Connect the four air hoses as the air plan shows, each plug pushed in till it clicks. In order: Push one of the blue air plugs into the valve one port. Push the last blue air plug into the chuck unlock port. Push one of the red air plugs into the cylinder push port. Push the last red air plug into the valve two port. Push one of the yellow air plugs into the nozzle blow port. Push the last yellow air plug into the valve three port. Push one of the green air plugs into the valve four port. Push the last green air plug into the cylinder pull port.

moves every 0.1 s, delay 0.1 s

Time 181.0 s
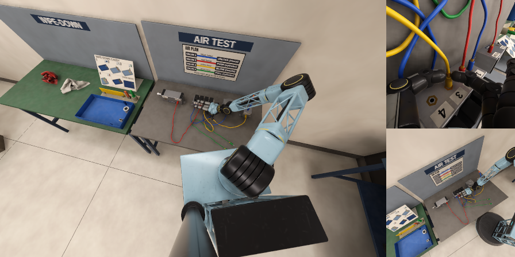C563 R526762431434565538435426514008t500480658i530619662m500511660r470613667e628624366

Rr500505496
Rr500506495
Rr500507494
hold
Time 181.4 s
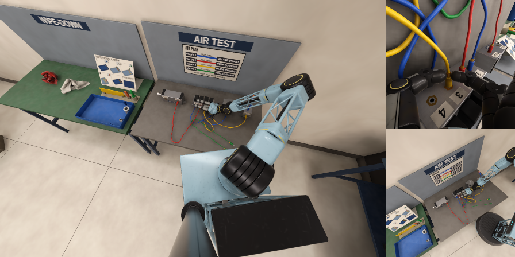C563 R526762431434565538435426514008t500480658i530626656m500511660r470619662e628624366

hold
hold
hold
R500500502501501500500
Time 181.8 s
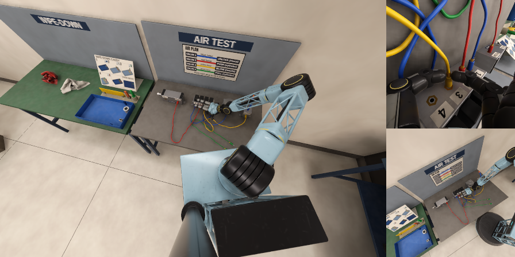C563 R526762431434565538435426514008t500480658i530626656m500511660r470624658e628624366

R500500504502502500500
R500500505502503500500
R500500506503503500500
R500500506501502500500
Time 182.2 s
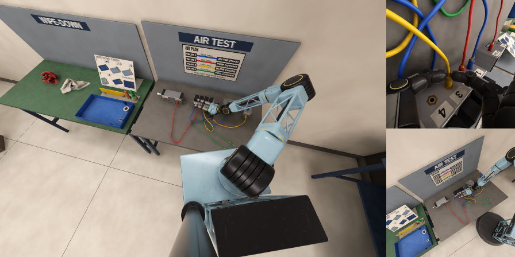C563 R526762432435564541435425514008t500480658i530626656m500511660r470624658e628624366

R501500506499500501500r500503497
R503499507496498501500
R504499507495496501500r500502498
R503498506496495501500
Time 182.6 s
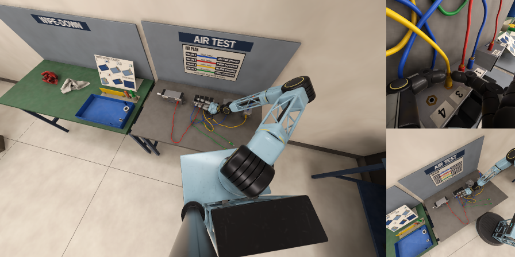C563 R526761433434564539436425516008t500480658i530626656m500511660r470626656e630626365

R501499504497494500500
R501500503499496499500
R501501503502499499500
R502502504503502499500
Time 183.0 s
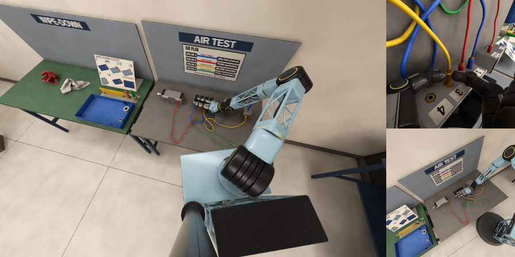C563 R527761433432565533435425514008t500480658i530626656m500511660r470626656e622618371

R501501505503503499500
R501501505501503500500
hold
hold
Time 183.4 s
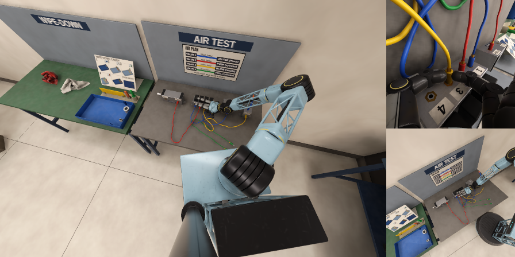C563 R526761435433565537435425514008t500480658i530626656m500512660r470626656e628625366

hold
Rt500502500i500499501m500504500r500499501
Rt500499500m500509500
R500501502500501500500t500494501m500514500
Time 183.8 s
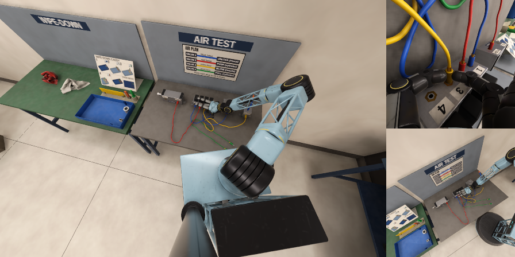C563 R527761435433565537435425514009t500481658i530626656m500513660r470626656e629625366

R499501500t500493501
R499501498t500493501m500505500
R499501498t500497500m500499500
R499502498m500498500
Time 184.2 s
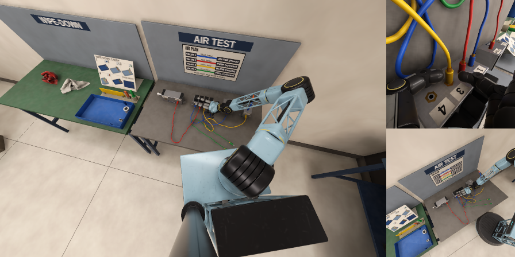C563 R526762435434565538435425515026t500475658i530625657m500524660r470625656e630627365

R499502498500499500500
R499502498
R499502499500500500500
hold
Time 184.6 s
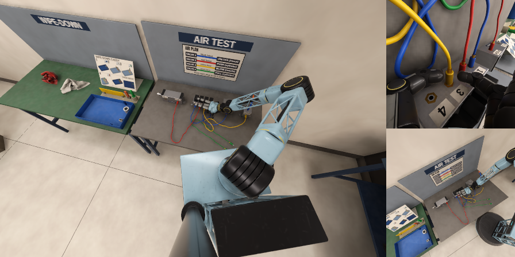C563 R526762434434565537435426514024t500475657i530625657m500523660r470625656e629626365

Rt500499501
R499502499
Rt500503501m500496500
R499502498t500505500m500495500
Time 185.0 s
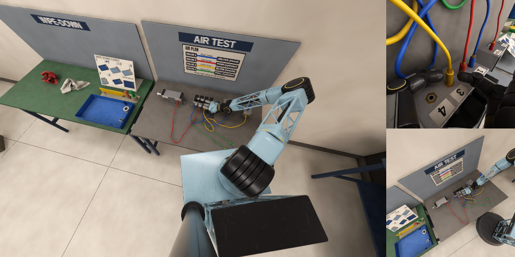C563 R526762435434565538435426514024t500475658i530625657m500523660r470625656e630627364

Rm500495500
Rt500504500m500495500
R499501499t500503500m500495500
Rt500498500m500495500
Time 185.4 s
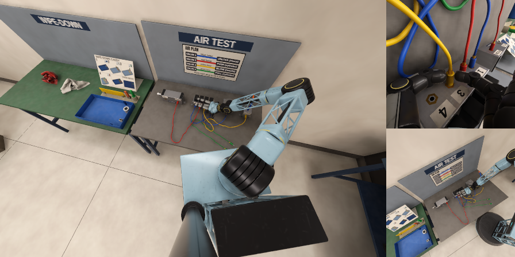C563 R526762434434565538435425514013t500480658i530625657m500517660r470625656e631628364

Rt500501499i500499501m500495498r500499501
Rt500508496i500494505m500486492r500495504
Rt500514493i500493506m500478486r500493506
Rt500516491i500493506m500476484r500493506
Ri500492506r500492506
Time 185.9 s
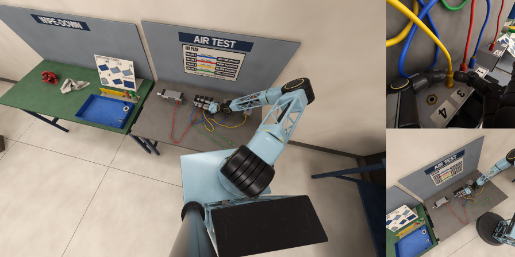C563 R526762434434565538435425514009t500481657i530621660m500514660r470621660e630628364

Ri500492506m500476485r500492506
Ri500492506r500492506
Ri500492505r500492505
Rt500515492i500492505r500492505
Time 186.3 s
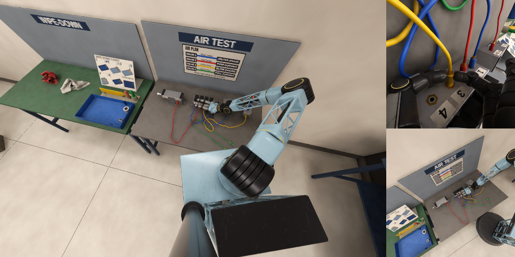C563 R526762434434565538435425514008t500482657i530612667m500514659r470613666e630628364

R500500499500500500500i500492505r500492505
Ri500492505r500492505
Ri500509494r500507495
Ri500514491r500514490
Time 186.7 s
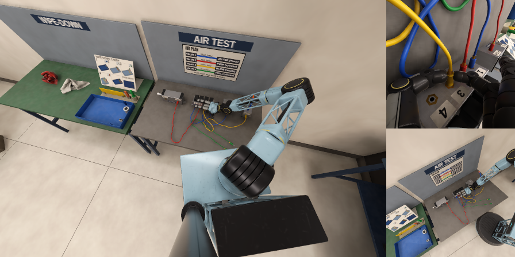C563 R526762434433564538435425513008t500482657i530603673m500514660r470608670e630628364

R499500500
Ri500513490r500513489
Rr500508492
Ri500507494r500505495
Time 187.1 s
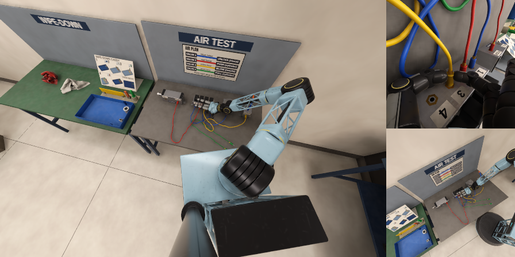C563 R526763434434565538435425514008t500482657i530617664m500514660r470622660e630628364

Ri500506495
Rr500505495
hold
hold
R500501502501502500500
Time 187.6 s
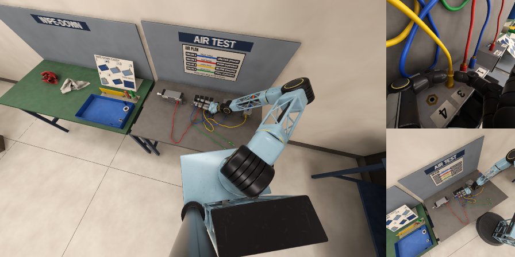C563 R526763434434565538435425514008t500482657i530625657m500514660r470624658e630628364

R499501502
R500500501501502500500
R499500502
hold
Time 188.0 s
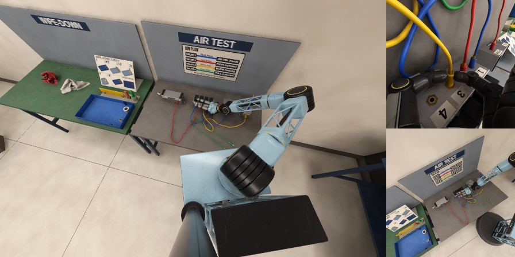C563 R526763434435565539435425515008t500483657i530625657m500514660r470624658e637637357

hold
hold
Re502503498
Re498498503
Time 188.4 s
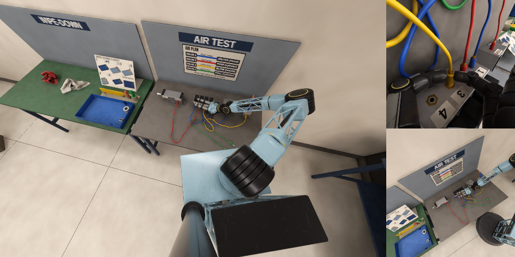C563 R526762434435565540435425514008t500483657i530625657m500514660r470624658e637638357

Re491485512
Re483476520
Re478475523
R500500502e475473524
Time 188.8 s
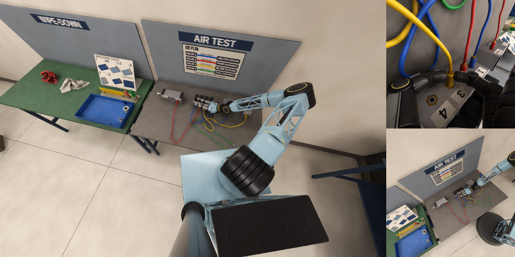C563 R526762434435564540435425515008t500483657i530625657m500514660r470624658e632630363

Re475474524
Re474475522
Re471476522
R500499502e469476522
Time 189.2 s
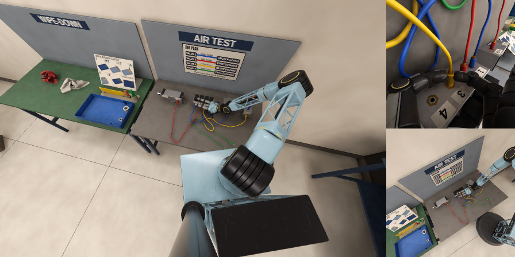C563 R526762434435564540435425515008t500483657i530625657m500514660r470624658e625623369

Re469479520
R500499503e468479519
Re472486516
R500499503
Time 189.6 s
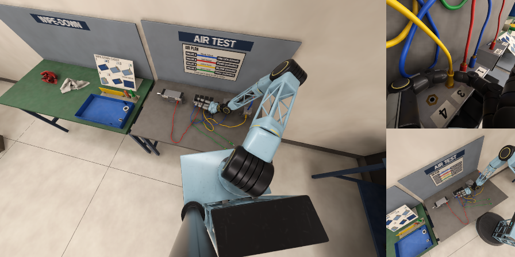C563 R526762434435564540435425515008t500483657i530625657m500514660r470624658e613613377

hold
hold
hold
R500499505501502500500
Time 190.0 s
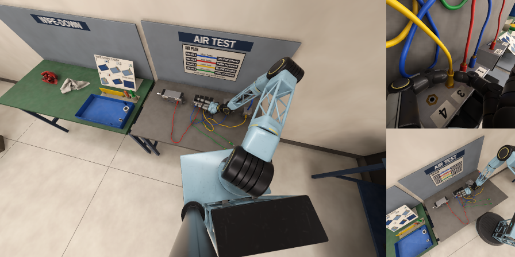C563 R526762434435565540435425515008t500483657i530625657m500514660r470624658e609612379

R501499507502503500500
R501499508502504500500
R501499508502503500500
R501499508500501500500
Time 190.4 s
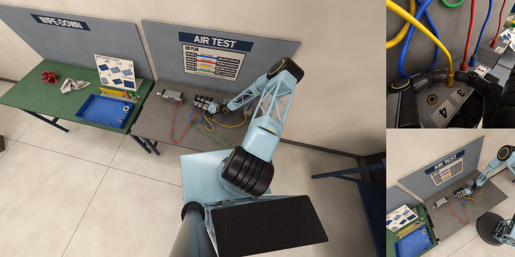C563 R526762435436564543436425516008t500483657i530625657m500514660r470624658e609612379

R501498509497499501500
R502498509495497501500
R503498508495495502500
R503498506497494501500
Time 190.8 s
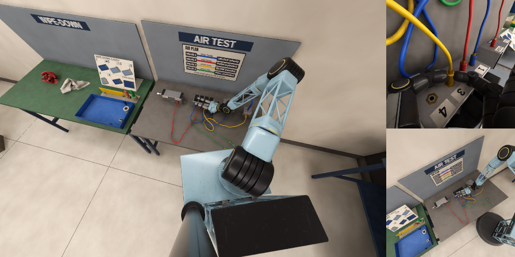C563 R526762435435565539436425518008t500483657i530625657m500514660r470624658e610612379

R502499507499495500500
R502499507501498499500
R502500507503501499500
R501500508503503499500
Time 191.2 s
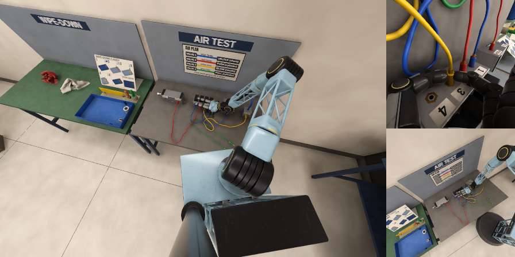C563 R527762436433565535435425515008t500483657i530625657m500514660r470624658e608611380

R501500508502504500500
hold
hold
R500501501
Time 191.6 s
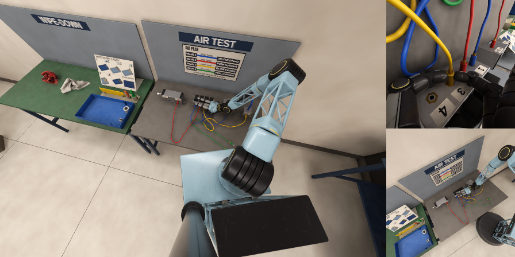C563 R526762436435565539435425516008t500483657i530625657m500514660r470624658e611613378

R500500502
R500500503
R499499502
R499499500
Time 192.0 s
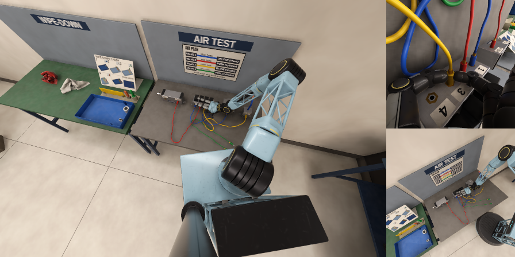C563 R526762435435565539435425516008t500483657i530625657m500514660r470624658e611613378

hold
hold
R499500500
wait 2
R499500499
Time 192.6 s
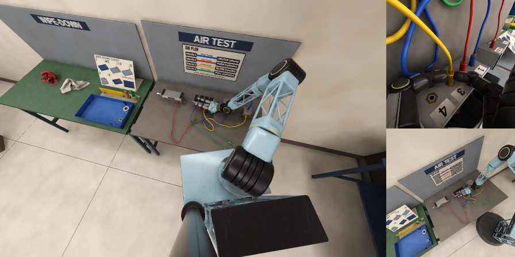C563 R526762435435565539436425516008t500483657i530625657m500514660r470624658e611613378

hold
R499500498
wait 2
Rt500496501i500501499m500505500r500503498
Rt500492502m500509500
Rt500487503m500514500r500501499
Rt500486502i500501499m500513500
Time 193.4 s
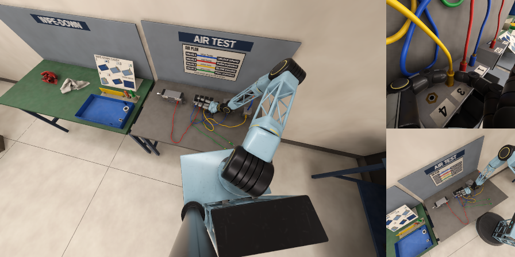C563 R526762435435565539436425516013t500480657i530624658m500517660r470625657e611613378

R500500500499501500500t500488500m500506500r500499501
R501500499m500500501
R505495494m500498500
R509489487500501500500m500498500
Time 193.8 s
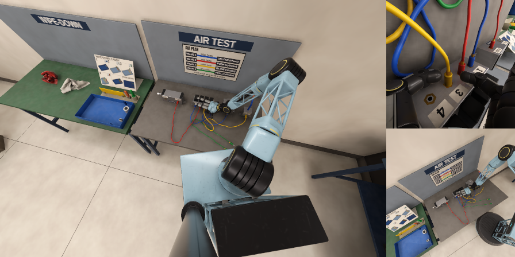C563 R526761435435565539436425517033t500471657i530623658m500528660r470625657e611612378

R515482478500504499500
R518478471499507498500t500501501
R518481470498511497500t500505500e488461500
R516487472497514496500t500506500e469462510
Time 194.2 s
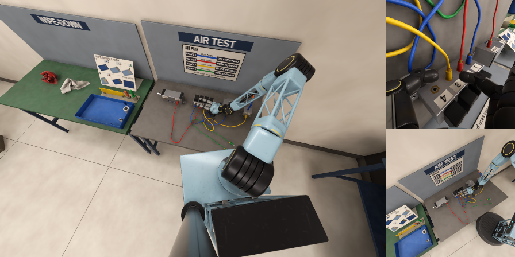C563 R531755427438566542435427520037t500466658i530623658m500526660r470624657e614603375

R515492475498517496500e467470512
R516493475499519496500
R518495474499520496500
R517497475499520496500
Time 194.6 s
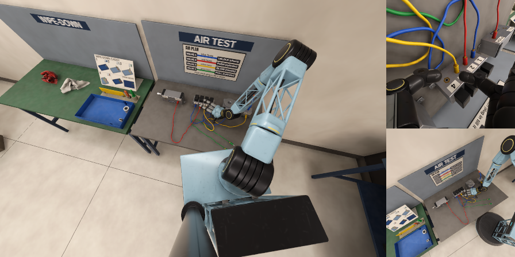C563 R538751416452570552439430537031t500471658i530623658m500526660r470624657e604591378

R516498475498520497500
R517498473496520499500
R518498473495519500500
R518499474494519501500
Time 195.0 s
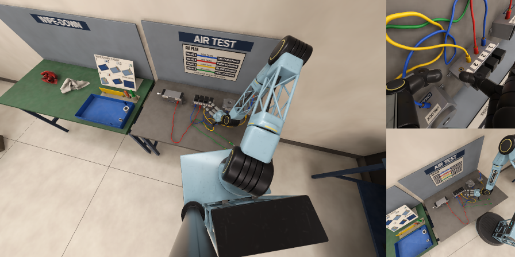C563 R546750405470574560449434555031t500472658i530623658m500526660r470624657e600589379

R516499475492518502500
R516500475491518503500
R516500475490518504500
R516500476490517504500e511492492
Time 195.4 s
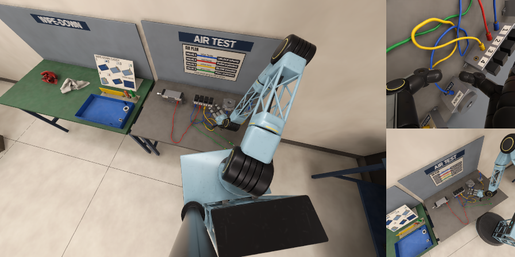C563 R554750394484580558470440574031t500472658i530623658m500526660r470624657e603587377

R516500477489516503500e510489491
R516500478489516502500
R515500478488516502500
R514500479487516502500
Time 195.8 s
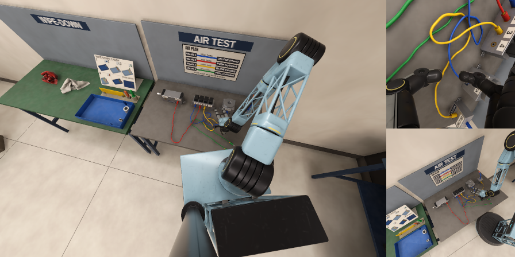C563 R560750385491587549489450586031t500472658i530623658m500526660r470624657e606584375

R515500480487516502500
R514500480487516501500
R514500480487515501500
R513500481486515500500
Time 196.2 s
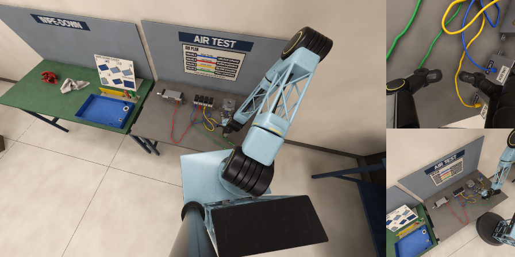C563 R566750375499594533513468594031t500472658i530623658m500526660r470624657e604576372

R513501481486515499500
R513501482486515499500
R514502482487515498500
R515503481488516496500
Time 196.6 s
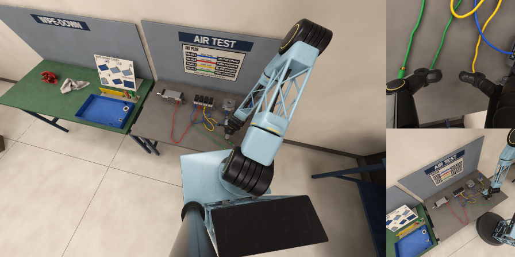C563 R571750368504599517530483594031t500472658i530623658m500526660r470624657e599572373

R515506479489516495500
R514508479490515494500
R514510480492514493500
R514512482494513493500e479514514
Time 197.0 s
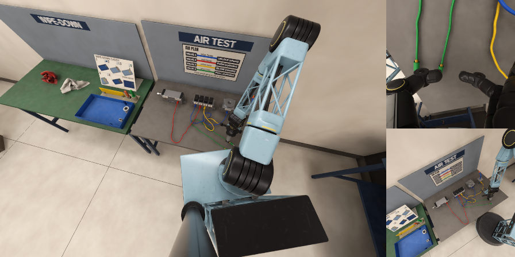C563 R578753358512599499552495585031t500472658i530623658m500526660r470624657e586572379

R511512484496510493500
R509511486498508494500
R505507492499505496500
R503503496
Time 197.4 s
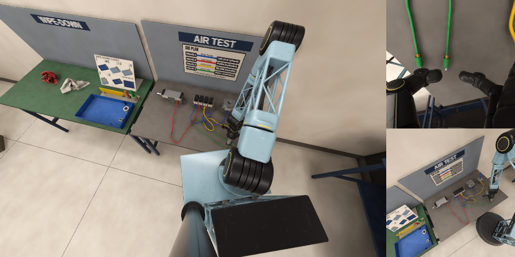C563 R582757352519598492563494577031t500472658i530623658m500526660r470624657e583578382

hold
hold
R499501500
R498508499499499500500
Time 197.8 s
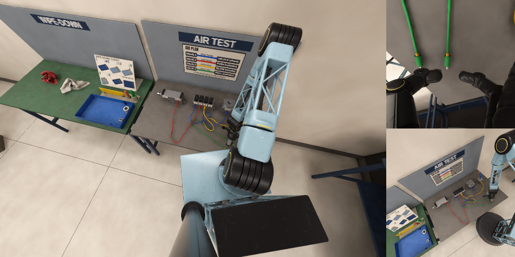C563 R583758351520598492564494577031t500472658i530623658m500526660r470624657e583578382

R497515499498499501500
R497519499498500501500
R498519499
R499518499
